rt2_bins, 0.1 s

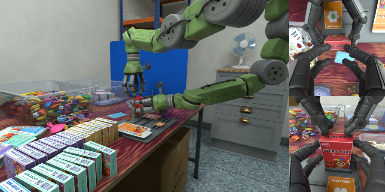R 547 -46 64, 97 10 -20, 11 -99 0, 68, tips 18 -42 147, 18 42 147, -18 42 146, -18 -42 146. L 570 -46 115, -4 0 -100, 3 100 0, 26, tips 18 21 147, 18 -21 147, -18 -21 147, -18 20 146. Base. Camera 98 622 269, 52 -83 -20, -85 -53 1

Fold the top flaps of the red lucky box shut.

0 128 128 128 128 128 128 117 128 128 128 128 128 128 128 128 128 128 128 128 128 128 127 128 128 128 201 128 128 128 128 128 128 128 128 128 128 128 128 128 128 128
